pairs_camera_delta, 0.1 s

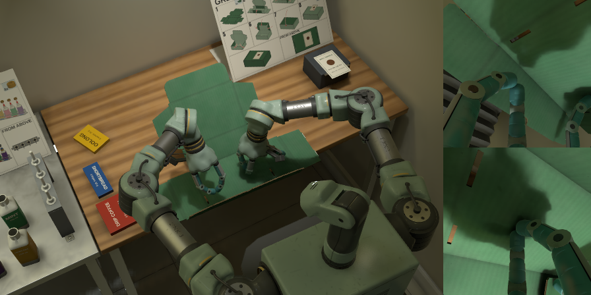R 84 62 1754, -12 64 76, -90 25 -35, 73, tips 0 -118 122, 6 4 148, -7 4 148. L -21 119 1666, 34 79 51, -22 -46 86, 73, tips 0 115 124, 8 -4 147, -8 -4 146. Base. Camera 2262, -4 -60 -80

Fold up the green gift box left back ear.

R: position x=+1 y=+7 z=+9 rotation rx=-0.1 ry=+0.3 rz=-0.2 grip=+2 thumb thumb_x=+0 thumb_y=+0 thumb_z=+0 index index_x=-1 index_y=+5 index_z=+1 middle middle_x=+1 middle_y=+1 middle_z=+0 | L: position x=-1 y=+0 z=+1 rotation rx=-0.1 ry=+0.1 rz=+0.0 grip=+1 thumb thumb_x=+0 thumb_y=+2 thumb_z=-2 index index_x=-1 index_y=+0 index_z=+0 middle middle_x=+1 middle_y=+0 middle_z=+1 | base forward=+0 left=+0 turn_left=+0.0
